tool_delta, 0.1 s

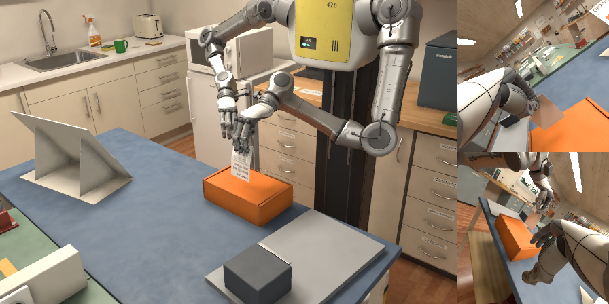R -21 612 1356, 0 91 -41, 0 -41 -91, 66, tips 12 9 134, 25 92 135, 6 92 135, -12 93 131. L 6 542 1105, -26 93 -27, 65 38 65, 0, tips 18 -47 132, 24 -57 135, 6 -57 134, -11 -49 129. Base. Camera 1592, -3 45 89, 100 6 0

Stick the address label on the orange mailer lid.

R500500500t500500500i500500500m500500500r500501500 L503502499499500499500t495477489i497519490m500510495 B500500500
